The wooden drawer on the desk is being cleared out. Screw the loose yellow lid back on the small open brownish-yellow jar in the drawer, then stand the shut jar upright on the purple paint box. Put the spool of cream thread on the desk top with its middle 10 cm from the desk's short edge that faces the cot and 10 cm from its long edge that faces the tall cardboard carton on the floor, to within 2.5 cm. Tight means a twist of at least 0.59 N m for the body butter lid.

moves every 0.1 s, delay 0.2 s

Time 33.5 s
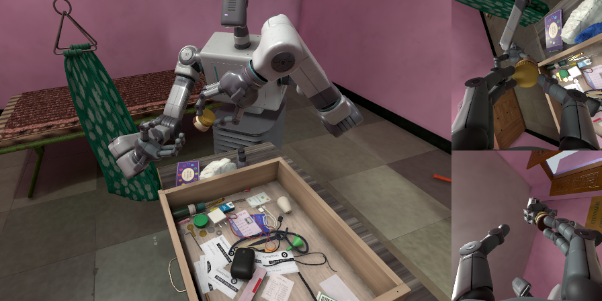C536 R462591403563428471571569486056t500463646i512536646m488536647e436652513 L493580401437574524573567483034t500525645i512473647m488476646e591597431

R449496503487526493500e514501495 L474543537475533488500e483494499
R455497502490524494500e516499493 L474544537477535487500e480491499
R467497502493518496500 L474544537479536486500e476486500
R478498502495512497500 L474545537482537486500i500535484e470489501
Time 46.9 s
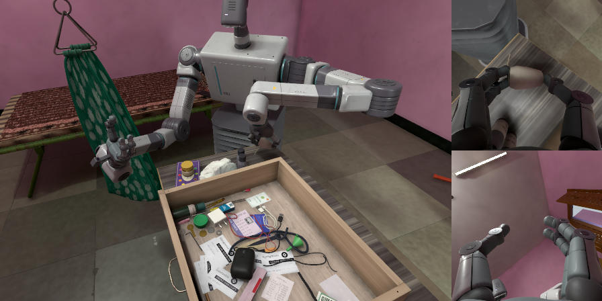C536 R431590403536414465557550435056t500463646i512536646m488536647e444654513 L542652472525588542586500449052t500535645i512466647m488466646e623587441

L500510501
hold
hold
L500499501
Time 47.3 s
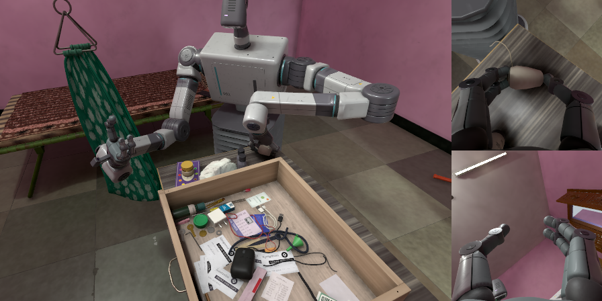C536 R431590403536414465557550435056t500463646i512536646m488536647e444655513 L542660472524588541586500449052t500535645i512466647m488466646e623591441

hold
hold
hold
hold
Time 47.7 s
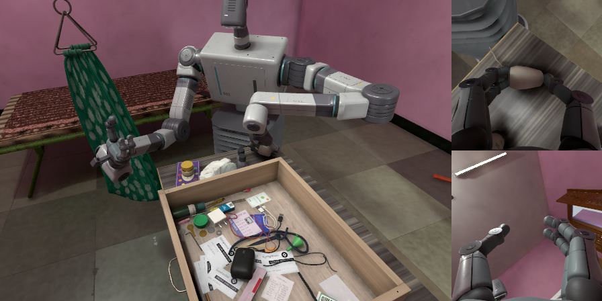C536 R431590403536414465557550435056t500463646i512536646m488536647e444655513 L542660472524588541586500449052t500535645i512466647m488466646e623592441

hold
hold
hold
hold
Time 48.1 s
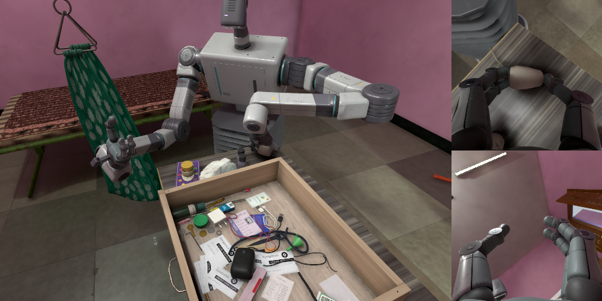C536 R431590403536414465557550435056t500463646i512536646m488536647e444655513 L542660472524588541586500449052t500535645i512466647m488466646e623592441

hold
hold
hold
hold
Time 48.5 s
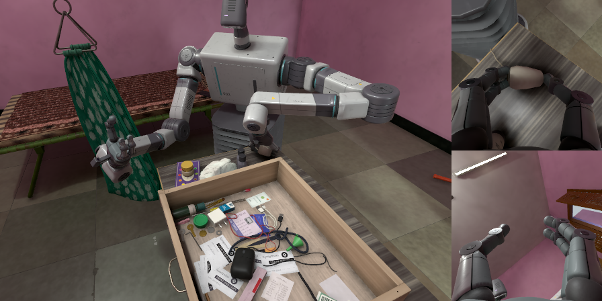C536 R431590403536414465557550435056t500463646i512536646m488536647e444655513 L542660472524588541586500449052t500535645i512466647m488466646e623592441

hold
hold
hold
hold
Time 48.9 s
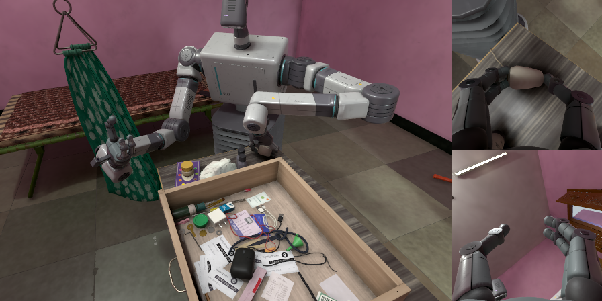C536 R431590403536414465557550435056t500463646i512536646m488536647e444655513 L542660472524588541586500449052t500535645i512466647m488466646e623592441

hold
hold
hold
hold
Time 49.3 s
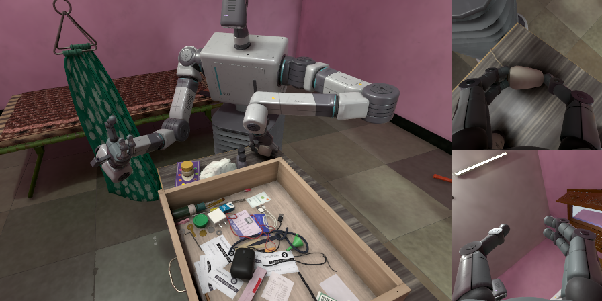C536 R431590403536414465557550435056t500463646i512536646m488536647e444655513 L542660472524588541586500449052t500535645i512466647m488466646e623592441

hold
hold
hold
hold
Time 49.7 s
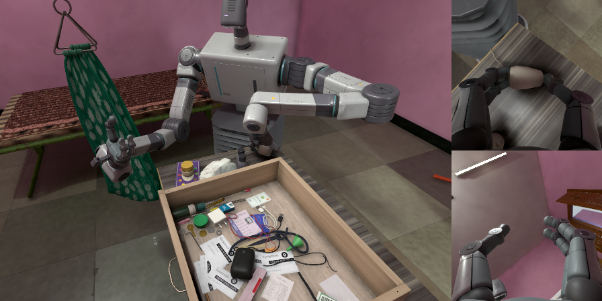C536 R431590403536414465557550435056t500463646i512536646m488536647e444655513 L542660472524588541586500449052t500535645i512466647m488466646e623592441

hold
hold
hold
hold
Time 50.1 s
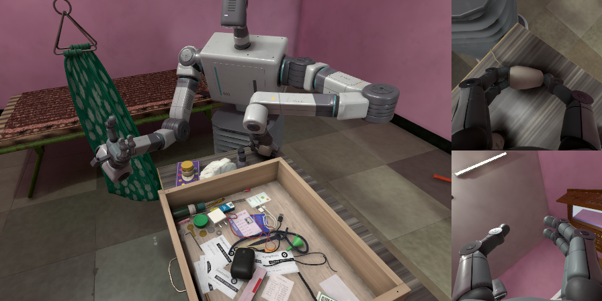C536 R431590403536414465557550435056t500463646i512536646m488536647e444655513 L542660472524588541586500449052t500535645i512466647m488466646e623592441

L500500499
L499501498
L500502498
L500502500
L500503501
L499503501
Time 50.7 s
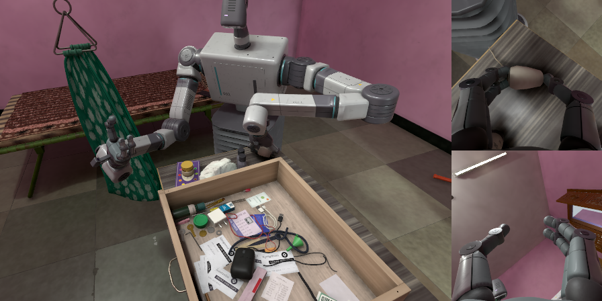C536 R431590403536414465557550435056t500463646i512536646m488536647e444655513 L542661471524588541586500449052t500535645i512466647m488466646e623592441

L500499501
hold
hold
hold
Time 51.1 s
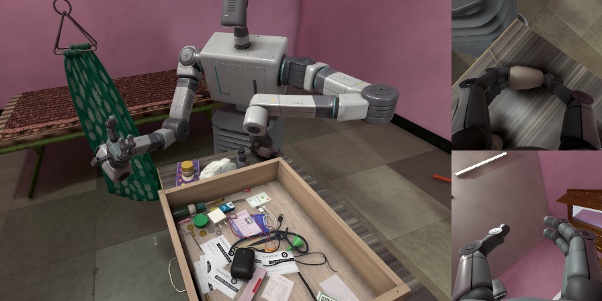C536 R431590403536414465557550435056t500463646i512536646m488536647e444655513 L542661472524588541586500449052t500535645i512466647m488466646e623592441

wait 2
Lt500485497i500512498m500511499
Lt500493499i500505499m500505500
Lt500501500i500499500m500499500
Lt500501500
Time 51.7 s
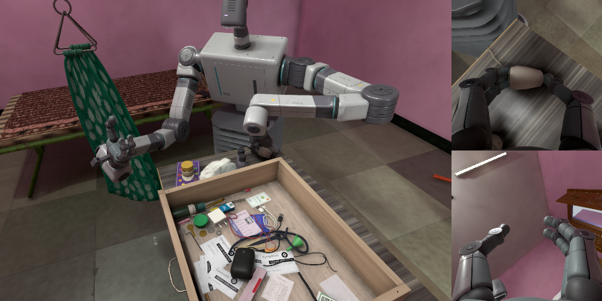C536 R431590403536414465557550435056t500463646i512536646m488536647e444655513 L542661471524588541586500449052t500535645i512466647m488466646e623592441

Lt500501500i500498500m500498500
Lt500501500i500498500m500498500
Lt500503500i500496500m500496500
Lt500507500i500494500m500492500
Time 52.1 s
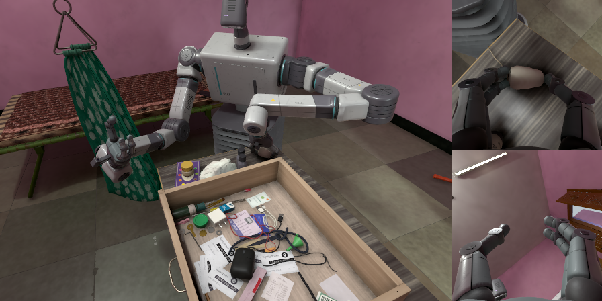C536 R431590403536414465557550435056t500463646i512536646m488536647e444655513 L542661471524588541586500449056t500538646i512464647m488465646e623592441

Lt500505500m500491500
Lm500492500
hold
Lm500497501
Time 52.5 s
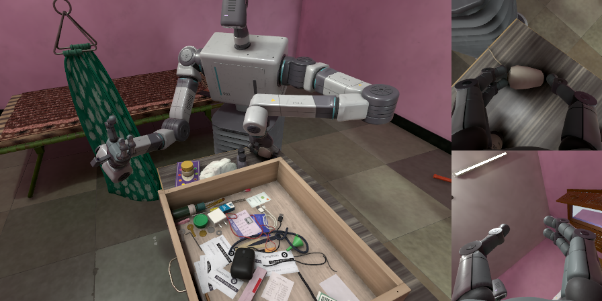C536 R431590403536414465557550435056t500463646i512536646m488536647e444655513 L542661471524588541586500449067t500543646i512459647m488459646e623592441

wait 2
L500495501m500500501
L499491501
L498481499m500502500
L497471497m500503499
